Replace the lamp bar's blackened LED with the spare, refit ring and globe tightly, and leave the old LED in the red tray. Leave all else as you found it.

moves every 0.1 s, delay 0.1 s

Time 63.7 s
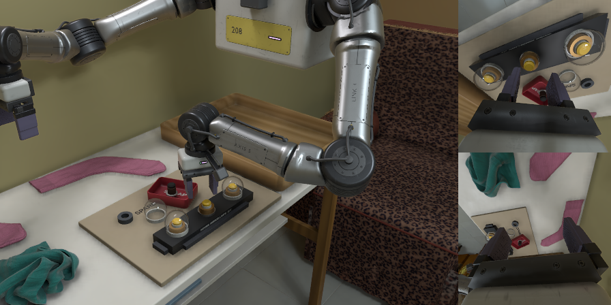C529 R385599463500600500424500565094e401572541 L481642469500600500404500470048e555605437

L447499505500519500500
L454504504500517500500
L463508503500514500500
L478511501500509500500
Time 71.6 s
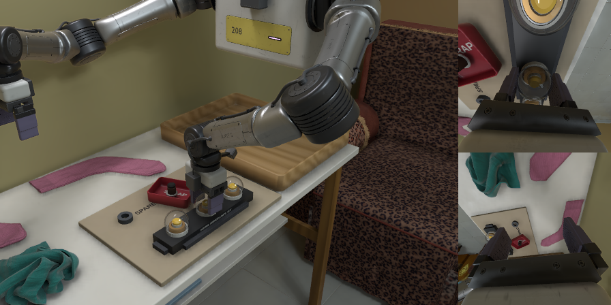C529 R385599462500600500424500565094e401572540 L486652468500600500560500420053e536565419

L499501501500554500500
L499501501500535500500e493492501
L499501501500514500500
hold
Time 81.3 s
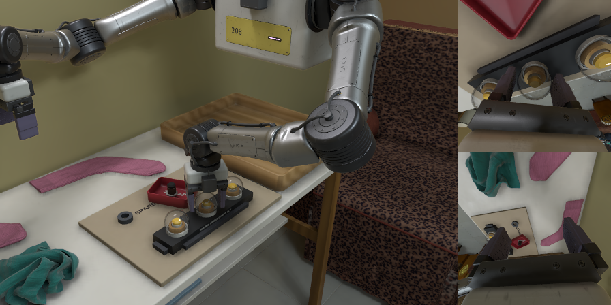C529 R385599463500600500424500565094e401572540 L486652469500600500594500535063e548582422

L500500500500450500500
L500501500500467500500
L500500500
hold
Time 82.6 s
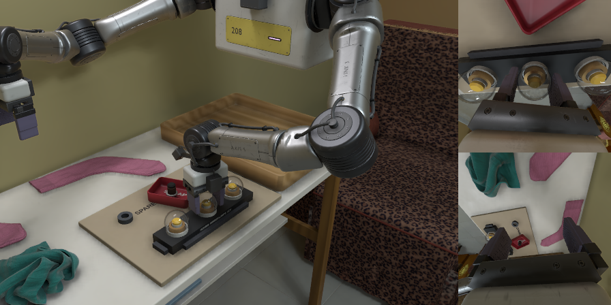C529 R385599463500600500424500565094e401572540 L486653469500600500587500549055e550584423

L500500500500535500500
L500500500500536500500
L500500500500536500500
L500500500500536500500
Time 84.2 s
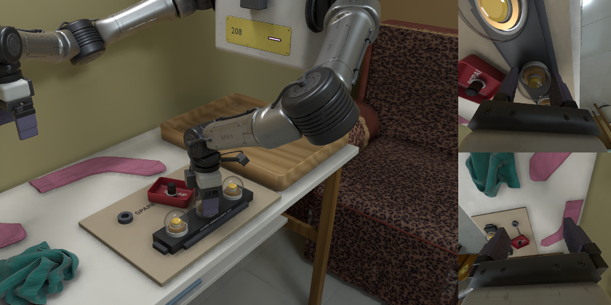C529 R385599463500600500424500565094e401572540 L486653468500600500531500405055e537566419

L500500500500499500500
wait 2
L500500500500503500504
L500500500500507500500
L500500500500510500500
L500500500500511500500
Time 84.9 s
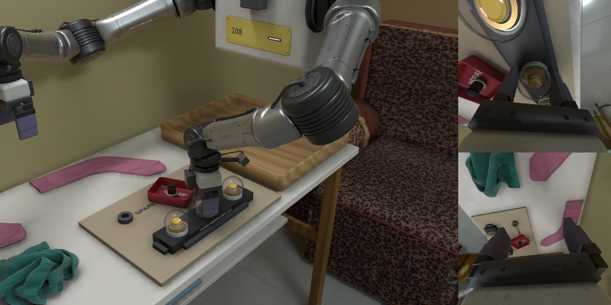C529 R385599463500600500424500565094e401572540 L486653468500600500529500404055e537566419

L500500500500496500500
hold
hold
L500500500500500500500
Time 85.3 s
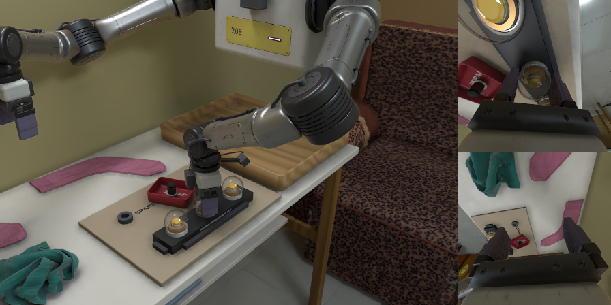C529 R385599463500600500424500565094e401572540 L486653468500600500528500404054e537566419

hold
L500500500500502500500
L500500500500506500500
L500500500500507500500
hold
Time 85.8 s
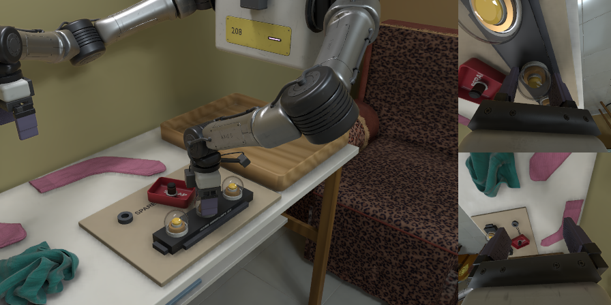C529 R385599463500600500424500565094e401572540 L486653468500600500524500403054e536565419

hold
L500500500500503500500
L500500500500505500500
hold
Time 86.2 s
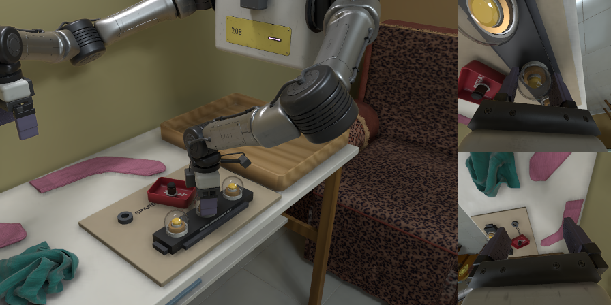C529 R385599463500600500424500565094e401572540 L486653468500600500520500402054e536565419

hold
L501500500500504500500
L501500500500506500500
hold
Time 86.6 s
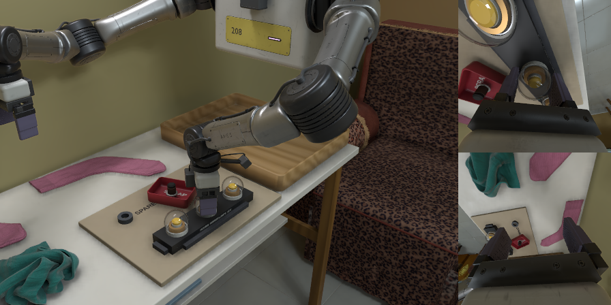C529 R385599463500600500424500565094e401572540 L486653468500600500518500402053e536565419

hold
L500500500500505500513
hold
hold
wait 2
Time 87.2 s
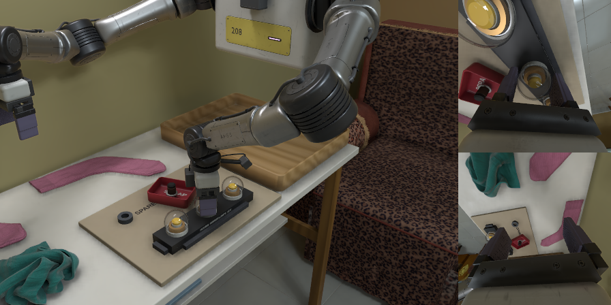C529 R385599463500600500424500565094e401572540 L486653468500600500516500401061e536565419

hold
L500498500
L500490500
L500480500
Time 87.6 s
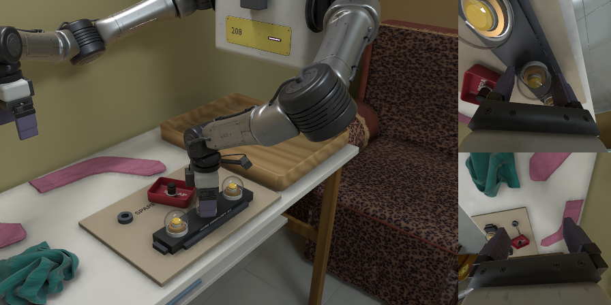C529 R385599463500600500424500565094e401572540 L486653468500600500513500401066e535564419

L500467499
L500457499500500500528
L500453500
L500457500
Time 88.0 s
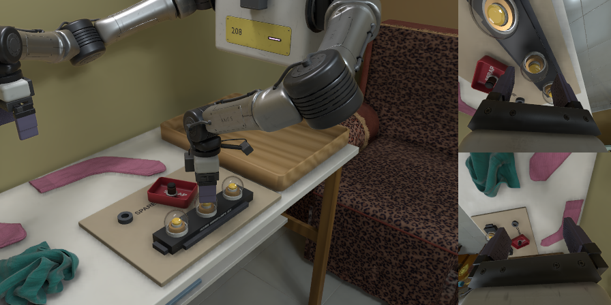C529 R385599463500600500424500565094e401572540 L486640468500600500513500401066e537556417

L500468500
L500479500
L500490500
hold
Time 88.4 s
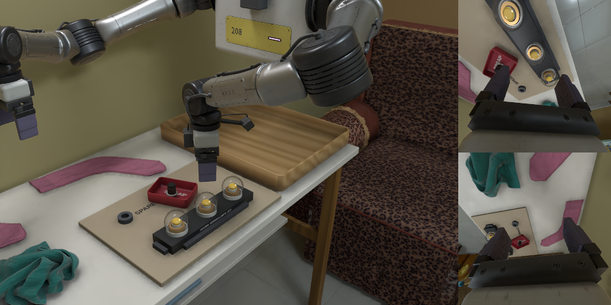C529 R385599463500600500424500565094e401572540 L486626468500600500513500401087e539547415

hold
hold
hold
hold
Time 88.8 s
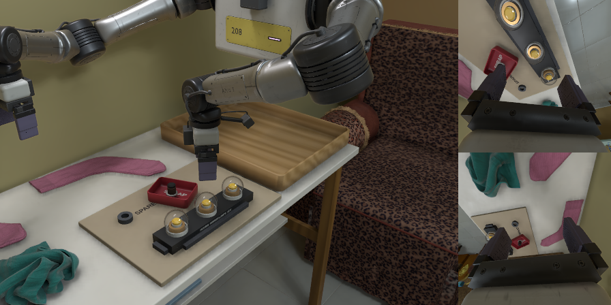C529 R385599463500600500424500565094e401572540 L486625468500600500513500401094e539547415

hold
hold
hold
hold
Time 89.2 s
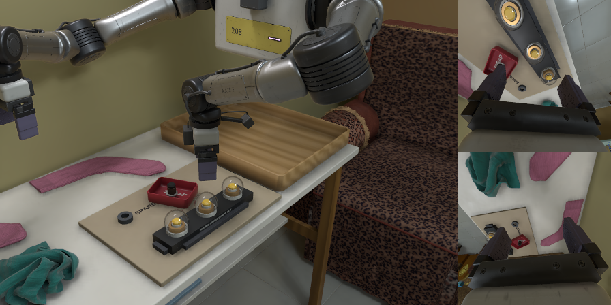C529 R385599463500600500424500565094e401572540 L486625468500600500513500401094e539547415

done
